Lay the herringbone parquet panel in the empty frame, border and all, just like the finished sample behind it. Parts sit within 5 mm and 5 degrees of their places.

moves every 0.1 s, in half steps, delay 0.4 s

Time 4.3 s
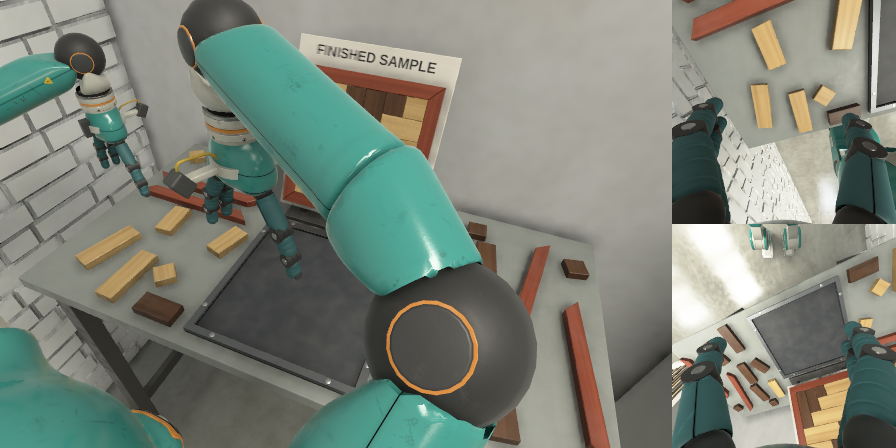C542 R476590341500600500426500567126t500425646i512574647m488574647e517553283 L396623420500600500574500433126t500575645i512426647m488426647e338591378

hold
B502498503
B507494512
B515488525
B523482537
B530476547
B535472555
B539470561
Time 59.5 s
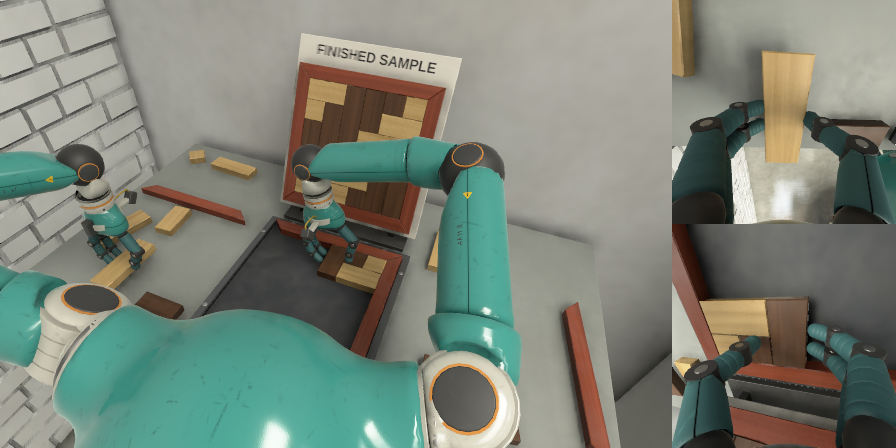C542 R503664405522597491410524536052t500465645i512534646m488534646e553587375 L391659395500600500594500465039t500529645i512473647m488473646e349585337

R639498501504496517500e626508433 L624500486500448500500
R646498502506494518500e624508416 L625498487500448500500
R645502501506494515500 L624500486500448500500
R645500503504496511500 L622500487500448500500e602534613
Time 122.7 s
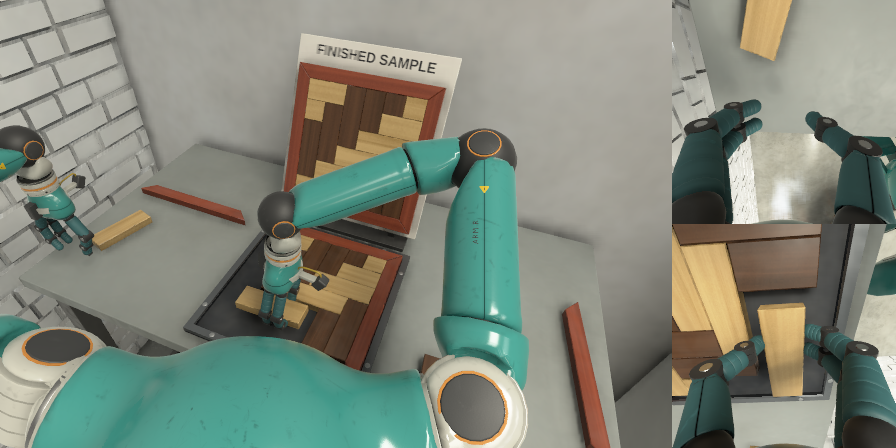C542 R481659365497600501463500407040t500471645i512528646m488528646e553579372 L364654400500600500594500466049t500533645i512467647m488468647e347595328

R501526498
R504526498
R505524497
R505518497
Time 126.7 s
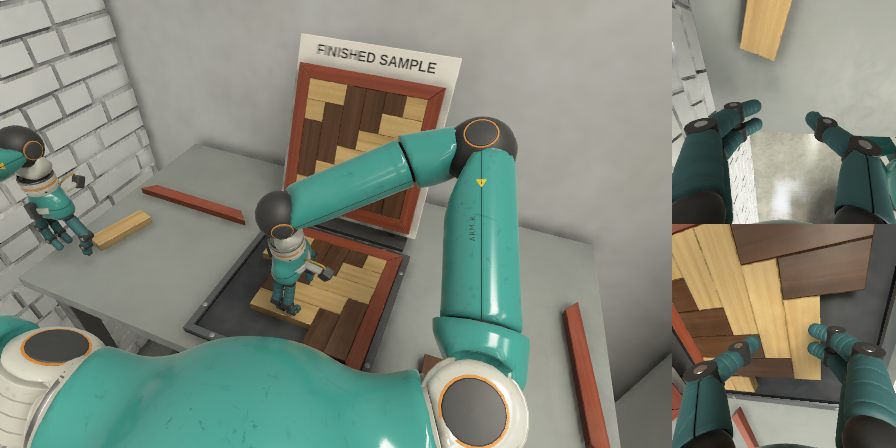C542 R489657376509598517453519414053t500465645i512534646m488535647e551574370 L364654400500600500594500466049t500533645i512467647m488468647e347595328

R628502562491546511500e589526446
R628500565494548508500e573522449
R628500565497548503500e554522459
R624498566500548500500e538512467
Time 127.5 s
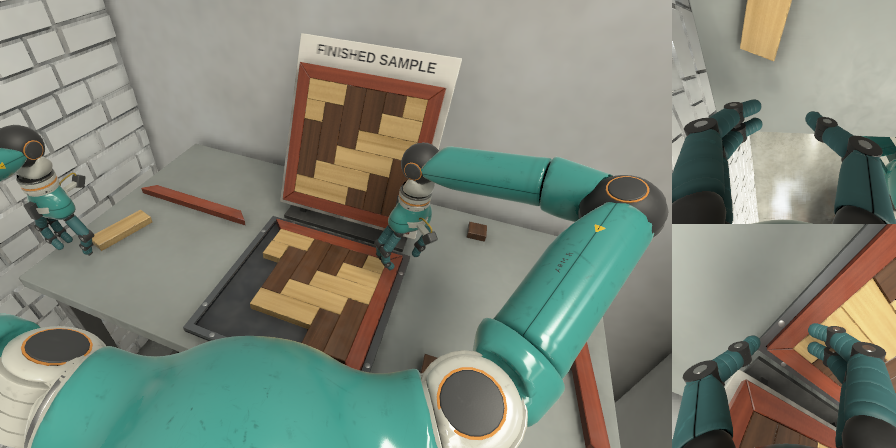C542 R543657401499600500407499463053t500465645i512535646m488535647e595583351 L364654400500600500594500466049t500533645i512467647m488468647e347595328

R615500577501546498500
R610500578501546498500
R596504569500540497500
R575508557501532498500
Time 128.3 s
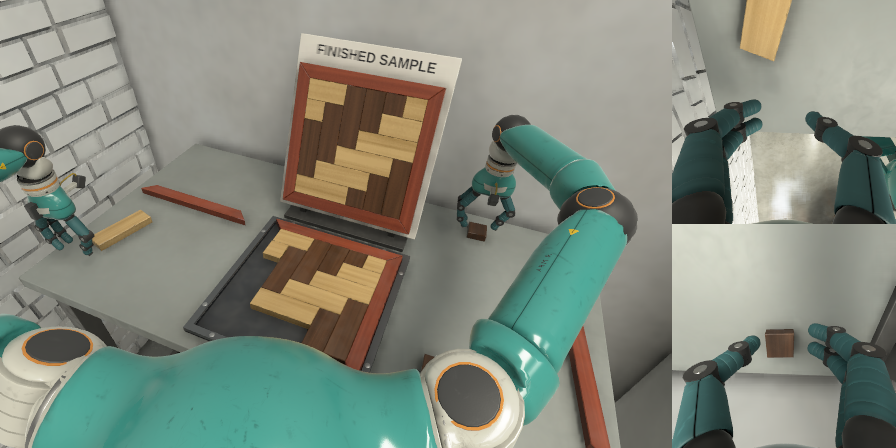C542 R591657431499600499404499529053t500465645i512535646m488535647e593592356 L364654400500600500594500466049t500533645i512467647m488468647e347595328

R499500502501500498500
hold
hold
hold
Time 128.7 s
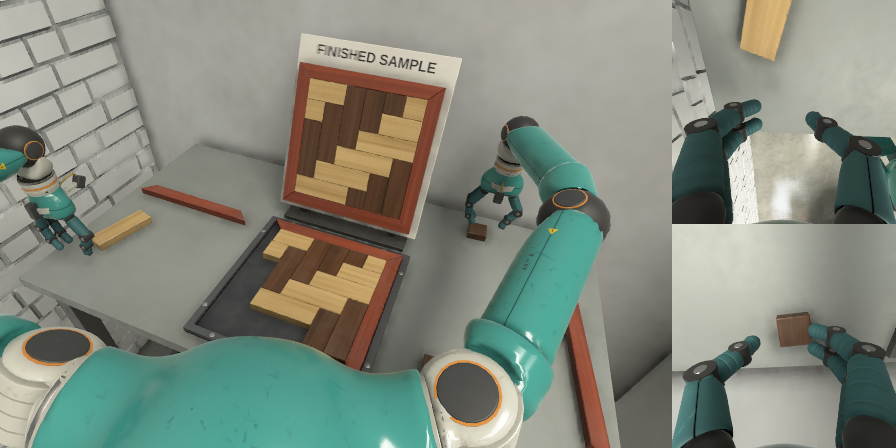C542 R596660435499600500407499536053t500465645i512535646m488535647e589597361 L364654400500600500594500466049t500533645i512467647m488468647e347595328

hold
R493502502500496500500
R488506505500494500500
R485514506498492499500
R485522506498492499500
R489530504
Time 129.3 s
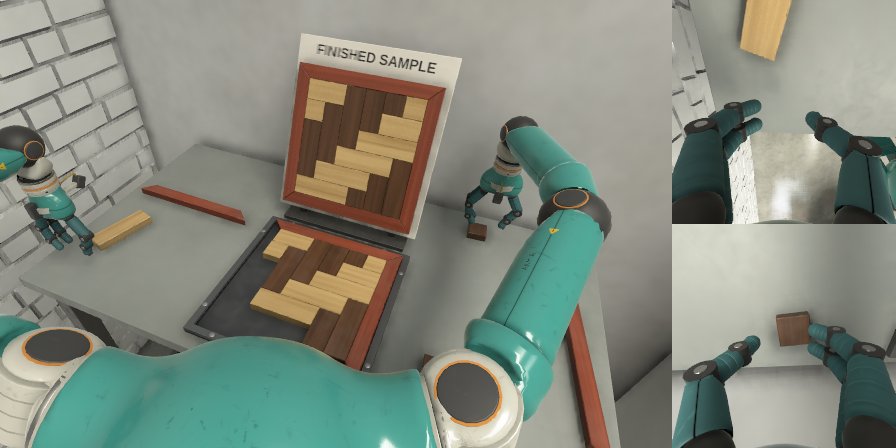C542 R596660435500600500407500536053t500465645i512535646m488535647e589597361 L364654400500600500594500466049t500533645i512467647m488468647e347595328

R496532502e498508499
R500528500e498504499
R500518500
R500510500
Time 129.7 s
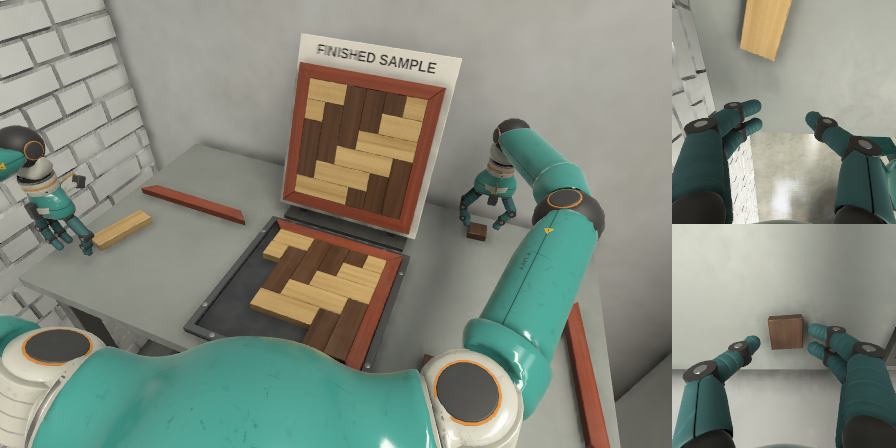C542 R593663436500600499405500531053t500465645i512535646m488535647e588598362 L364654400500600500594500466049t500533645i512467647m488468647e347595328

hold
hold
hold
Rt500505500i500495500m500495500
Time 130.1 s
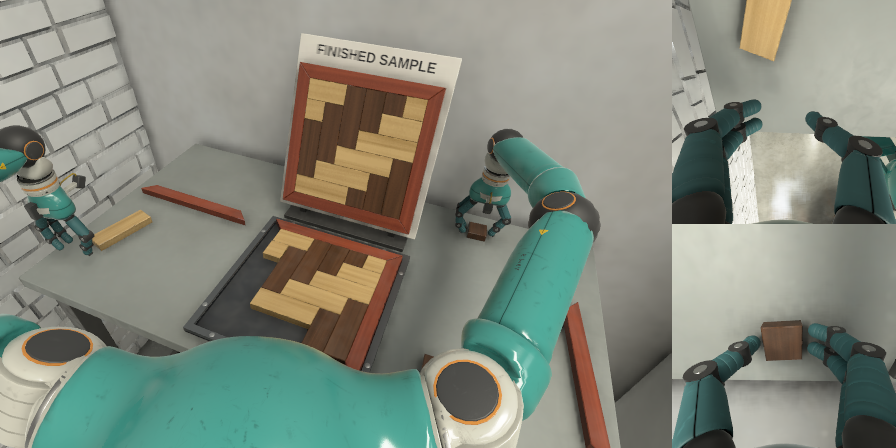C542 R593668436500600499405500531053t500465645i512535646m488535647e588600363 L364654400500600500594500466049t500533645i512467647m488468647e347595328

R500502500
Ri500495500m500495500
Rt500504500i500495500m500495500
Rt500504500i500495500m500495500
R500498500t500506499i500495499m500495499
R500494500t500515496i500489497m500489497
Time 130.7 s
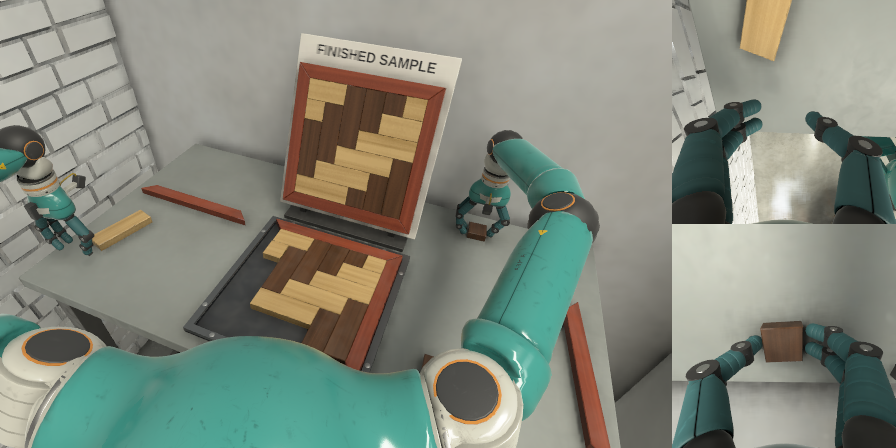C542 R593669436500600499405500531046t500468645i512531647m488531647e588600363 L364654400500600500594500466049t500533645i512467647m488468647e347595328

R500486500t500523492i500484495m500483495
R500466500t500520493i500486496m500485496
R495450496t500520494i500485496
R483446483t500518495i500486497
R464454468t500517495m500486496
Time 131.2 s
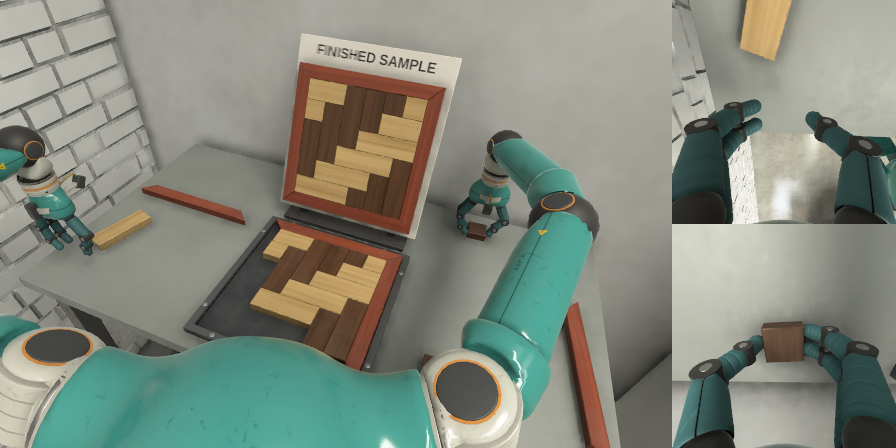C542 R593669436500600499405500531041t500470645i512528646m488528647e588600363 L364654400500600500594500466049t500533645i512467647m488468647e347595328

R441470449i500487497m500487497
R423488433500502500500t500516496e538462448
R407496421i500488497e534466450
R397498415500502503500t500515496m500488497e523468459
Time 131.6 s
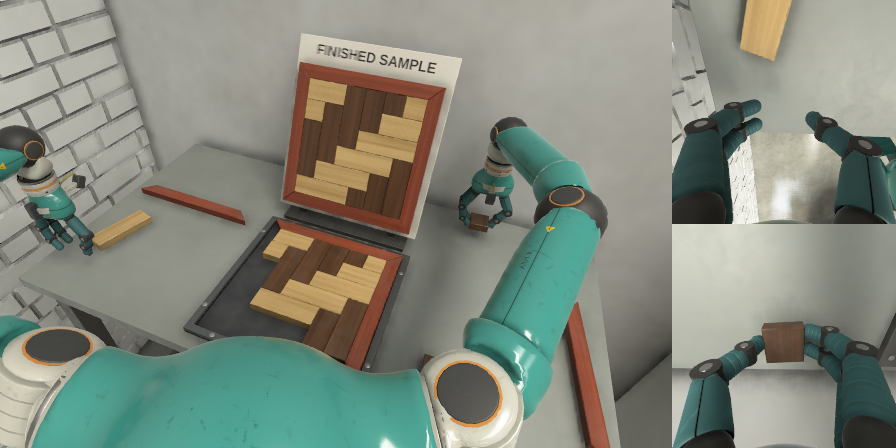C542 R591660435500600500405500531039t500472645i512528646m488528646e589595361 L364654400500600500594500466049t500533645i512467647m488468647e347595328

R389500411
R388502413499502502500
R386500416
R384500417499502502500t500514496i500489497m500489497
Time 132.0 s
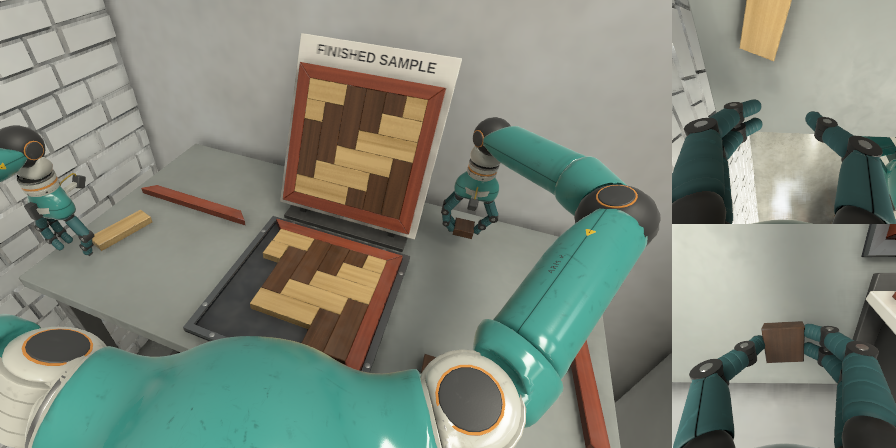C542 R576656422501600500405501532039t500471645i512528646m488528646e596587351 L364654400500600500594500466049t500533645i512467647m488468647e347595328

R383500419e472476518
R380500422497502503500e459472528
R378500422e445472538
R378502422499502502500e435474545
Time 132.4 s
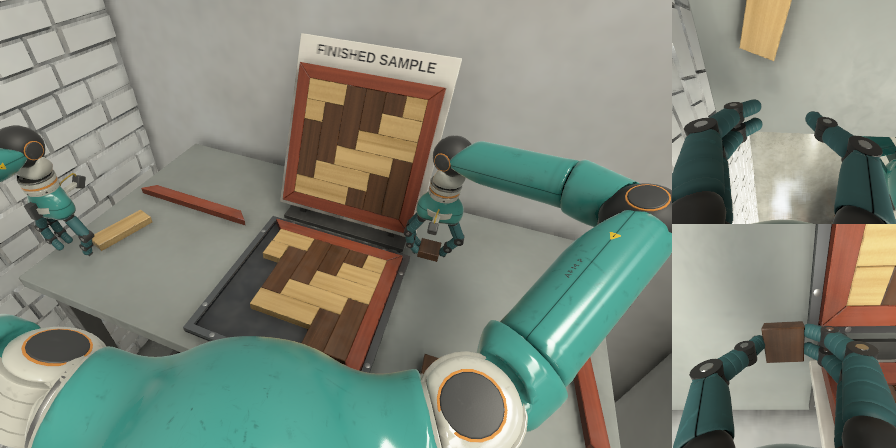C542 R552656403501600501406501533039t500471645i512528646m488528646e598582346 L364654400500600500594500466049t500533645i512467647m488468647e347595328

R377498426499502502500e419470547
R380500429e406472547
R377500432499502502500e395474545
R379500433e384476539
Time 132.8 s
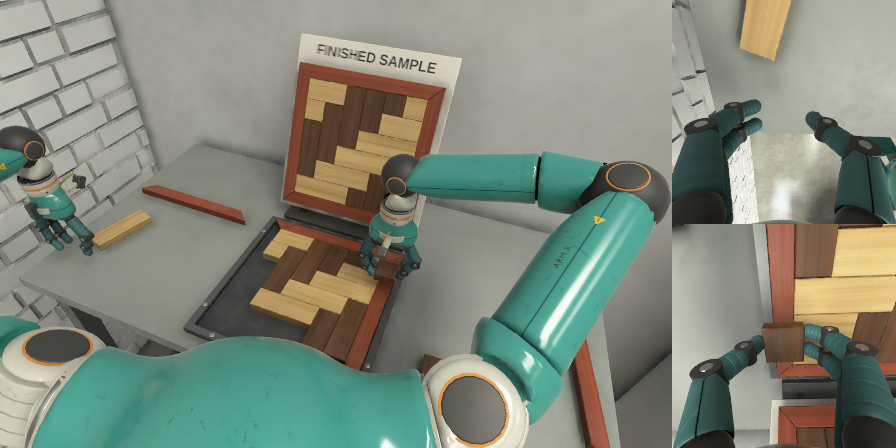C542 R527656385501600500406501534040t500471645i512528646m488528646e590577351 L364654400500600499594500466049t500533645i512467647m488468647e347595328

R389504439499502502500e389482530
R409512453e404494522
R439516470e433502515
R469516484e462504508
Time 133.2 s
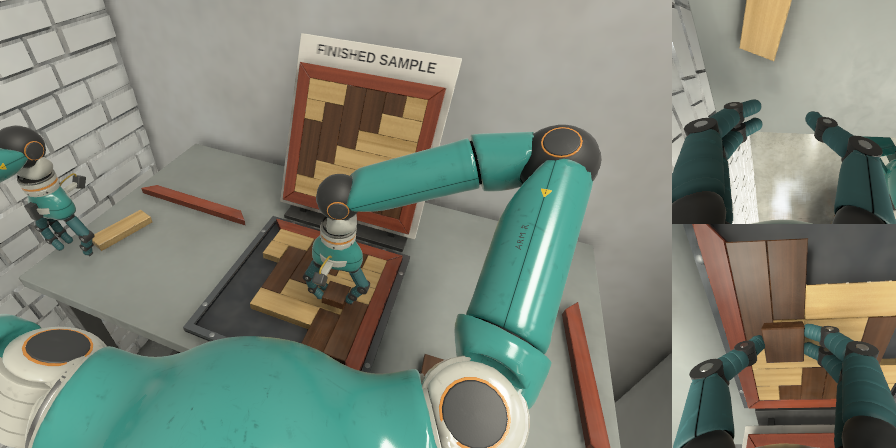C542 R501656370501600500406501535040t500471645i512528646m488528646e570571362 L364654400500600500594500466049t500533645i512467647m488468647e347595328

R489512494
hold
hold
hold
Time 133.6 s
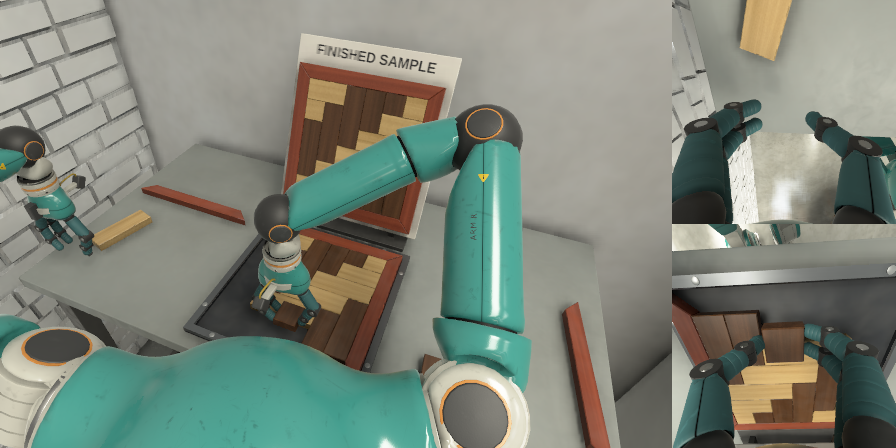C542 R481658359501600500407501536040t500471645i512528646m488528646e549568367 L364654400500600500594500466049t500533645i512467647m488468647e347595328

hold
R498506499499500502500
R497512497497500503500
R497520497
R498526499
